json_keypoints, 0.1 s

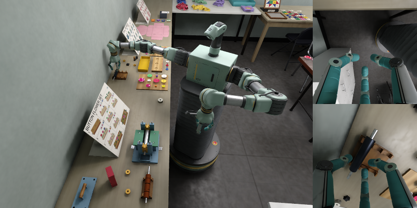R 121 -828 82, 0 0 -100, -49 87 0, 36, tips 0 -43 147, 15 9 147, -16 8 147. L 459 142 235, 0 0 -100, -51 -86 0, 32, tips 0 24 146, 21 -12 146, -21 -12 147. Base. Camera 1132 284 1056, -59 -39 -70, -55 83 0
{"right": {"points": [121.6, -828.2, 202.1, 134.9, -852.7, 82.0, 107.7, -803.9, 82.1], "thumb": [0.0, -42.7, 146.7], "index": [15.0, 8.8, 146.7], "middle": [-15.6, 8.5, 146.9]}, "left": {"points": [458.9, 141.5, 355.1, 445.7, 119.2, 235.1, 472.3, 164.2, 235.2], "thumb": [0.0, 24.1, 146.1], "index": [21.0, -12.0, 146.4], "middle": [-20.7, -12.1, 146.7]}, "base": [0.0, 0.0, 0.000]}

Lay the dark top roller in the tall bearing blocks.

{"right": {"points": [122.8, -827.6, 187.1, 136.1, -851.9, 67.1, 108.8, -803.3, 67.1], "thumb": [0.0, -42.9, 146.7], "index": [14.7, 8.8, 146.7], "middle": [-15.3, 8.2, 146.9]}, "left": {"points": [458.8, 141.5, 355.2, 445.6, 119.1, 235.2, 472.2, 164.1, 235.3], "thumb": [0.0, 24.7, 145.9], "index": [21.1, -12.1, 146.4], "middle": [-20.0, -11.5, 146.3]}, "base": [0.1, 0.1, 0.000]}
